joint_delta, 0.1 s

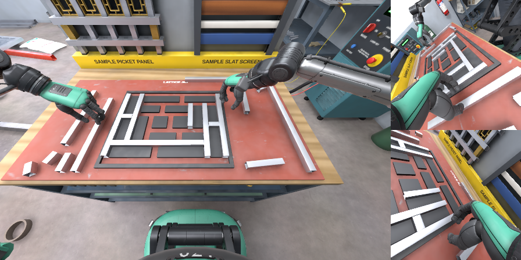R joints 93 58 -82 114 68 -57 27, 548 -126 77, -1 0 -100, 83 56 -1, 30, tips 15 25 124, 24 69 126, 6 69 125, -10 41 65, -22 39 58. L joints 47 71 -27 91 110 -89 -78, 476 362 66, 0 0 -100, -1 100 0, 29, tips 15 -24 124, 24 -69 125, 6 -69 125, -10 -40 65, -22 -40 58. Torso joints 143. Base. Head 0 41. Camera 193 0 426, 56 0 -83, 0 -100 0

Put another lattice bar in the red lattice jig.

R496499513419629530276499t500500500i500500500m500500500r500500501l500500500 L475514504495510510477501t500500500i500500500m500500500r500500501l500500501 B500500500
